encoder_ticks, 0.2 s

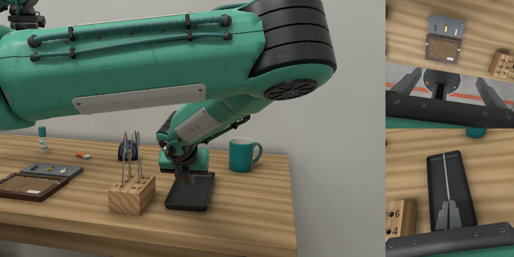R joints -55 105 28 118 -138 34 65, 572 -438 915, 64 4 -77, 7 -100 0, 1. L joints 107 15 -89 88 -73 96 -106, 567 -16 1159, 0 0 -100, 0 -100 0, 110. Torso joints 647. Camera -241 -628 1268, 94 21 -25, 22 -98 1
1425,3242,2363,3387,484,2436,2785,1,3271,2217,1037,3048,1213,3142,843,110,647

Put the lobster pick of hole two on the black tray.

1410,3246,2367,3383,470,2431,2798,0,3271,2217,1037,3048,1213,3142,843,110,647
